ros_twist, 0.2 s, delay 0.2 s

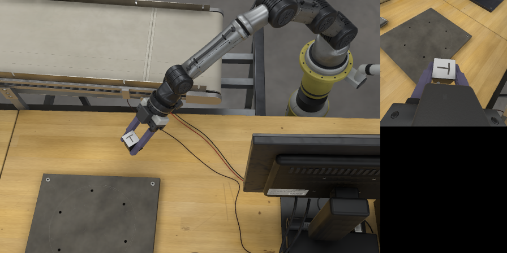R 707 -130 167, 73 -10 -68, -12 -99 2, 38. Camera 855 373 1184, -27 -38 -89, -75 66 -6

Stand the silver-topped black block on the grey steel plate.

twist: {linear: {x: 0.158, y: 0.123, z: -0.112}, angular: {x: 0.03, y: 0.03, z: 0.12}}
gripper: {position: 0.029}
